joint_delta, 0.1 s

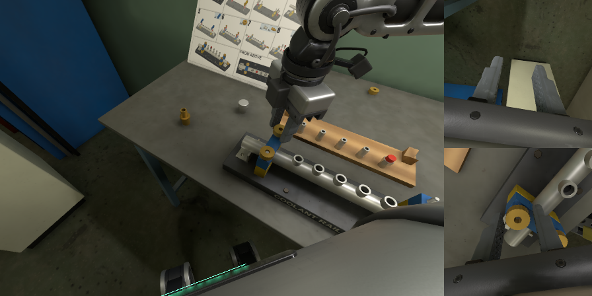R joints 112 62 -105 133 -79 86 160, 317 -213 110, 0 0 -100, -100 1 0, 36. L joints 110 73 -82 116 -78 110 -101, 362 332 216, 8 6 -99, -56 83 0, 37. Torso joints 324. Base. Head -17 54. Camera 110 -22 388, 57 -18 -80, -30 -95 0

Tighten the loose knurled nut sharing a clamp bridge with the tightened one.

R487504512499496505348500 B500500500 E500500
